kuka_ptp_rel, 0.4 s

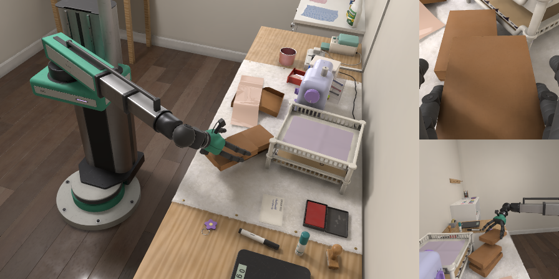R joints -63 134 134 57 -80 7, 228 798 104, -65 53 -54, 63 77 0, 126, tips 18 -74 147, 18 74 147, -18 62 150, -18 -62 150. Torso joints 657. Camera 1249 977 1007, -74 -19 -65, -30 95 5

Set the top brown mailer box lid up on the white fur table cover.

PTP_REL {A1 4.62, A2 17.0, A3 17.0, A4 -1.08, A5 -8.33, A6 -5.25}
